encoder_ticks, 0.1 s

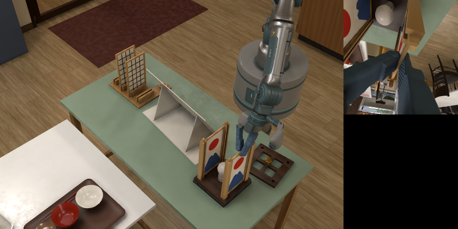R joints -10 30 108 -35 21 61, 645 55 262, 42 -14 -90, 35 93 2, 4. Torso joints 282. Base. Camera 1639 244 1467, -63 -31 -71, -43 90 -1
1935,2388,3282,1652,2292,2746,4,282,0,0,2048

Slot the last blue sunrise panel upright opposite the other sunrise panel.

1935,2390,3283,1649,2291,2750,0,282,0,0,2048
